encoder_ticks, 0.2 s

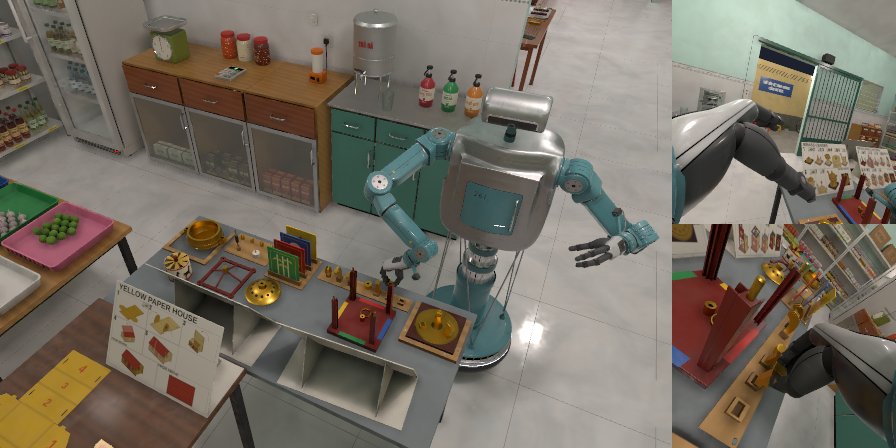R joints 83 31 -109 96 62 -102 161, 452 -248 86, 0 -1 -100, 2 -100 1, 11, tips 15 33 124, 20 58 126, 4 59 125. L joints -3 44 38 131 97 -53 31, 415 292 429, 32 -86 -39, -90 -14 -41, 96, tips 15 12 123, 21 -106 124, 4 -106 125. Torso joints 314. Base. Camera 1636 136 1404, -68 -35 -64, -45 89 -1
2996,2397,810,3144,2753,892,3884,11,15,33,124,20,58,126,4,59,125,2016,2554,2486,3542,3154,1443,2404,96,15,12,123,21,-106,124,4,-106,125,314,0,0,2048

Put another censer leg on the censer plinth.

3044,2412,776,3241,2719,901,3829,0,17,48,119,20,46,122,4,55,123,2017,2554,2486,3543,3154,1442,2405,96,15,12,123,21,-106,124,4,-106,125,313,0,0,2048
